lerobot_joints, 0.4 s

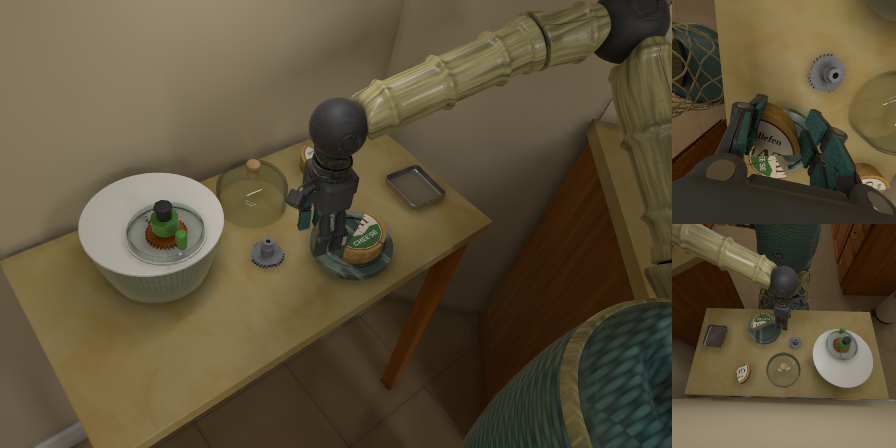R joints 122 18 70 112 116 71 -4, 585 104 920, 0 0 -100, 100 -3 0, 52. Torso joints 487. Camera 75 480 1621, 53 -43 -73, -50 -86 14
{"j1.pos": 122.0, "j2.pos": 18.0, "j3.pos": 69.5, "j4.pos": 112.2, "j5.pos": 115.7, "j6.pos": 71.2, "j7.pos": -3.9, "grip.pos": 47, "t1.pos": 486.5}

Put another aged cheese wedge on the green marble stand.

{"j1.pos": 124.2, "j2.pos": 19.4, "j3.pos": 66.3, "j4.pos": 112.1, "j5.pos": 116.8, "j6.pos": 69.9, "j7.pos": 10.0, "grip.pos": 42, "t1.pos": 486.5}
